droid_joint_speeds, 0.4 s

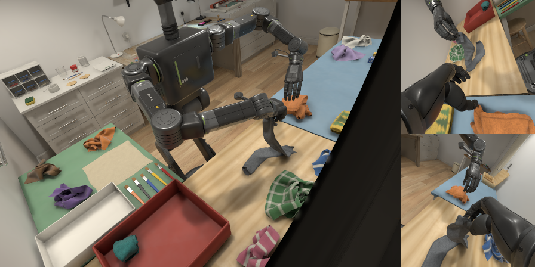R joints 82 19 -90 85 121 -49 -39, 411 97 1010, -20 21 -96, -3 98 22, 0, tips 16 45 122, 21 59 125, 4 57 124, -13 54 122, -28 56 109. L joints 81 90 -97 110 121 -50 -63, 347 350 968, 3 -7 -100, -40 91 -7, 60, tips 15 -9 124, 21 -84 125, 4 -84 125, -13 -85 122, -28 -87 109. Torso joints 359. Base. Camera 843 -561 1619, -63 44 -64, 68 72 -17

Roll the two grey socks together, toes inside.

[0.00, -0.30, 0.22, -0.46, 0.18, -0.25, -0.17, 1.00, 0.000, 0.000, 0.000, 0.000, 0.000, 0.000, 0.000, 0.000, 0.000, 0.000, 0.000, 0.000, 0.000, 0.000, 0.000, 0.00, 0.00, 0.00, 0.00, 0.00, 0.00, 0.00, 0.38, 0.000, 0.000, 0.000, 0.000, 0.000, 0.000, 0.000, 0.000, 0.000, 0.000, 0.000, 0.000, 0.000, 0.000, 0.000, 0.000, 0.000, 0.000, 0.000]
